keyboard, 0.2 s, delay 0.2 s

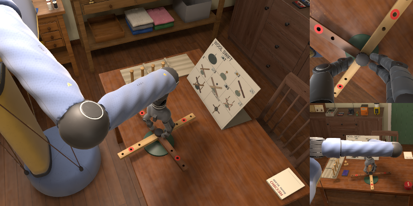R 27 1040 709, 0 100 -1, 90 -1 -43, 45, tips 0 -35 176, 15 33 178, -15 33 178. Base. Camera 1917, 1 77 64, 100 -1 0

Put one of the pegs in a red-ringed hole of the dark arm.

> a8 r8 w22 k1 q5 l5 x6 index 0 -1 0
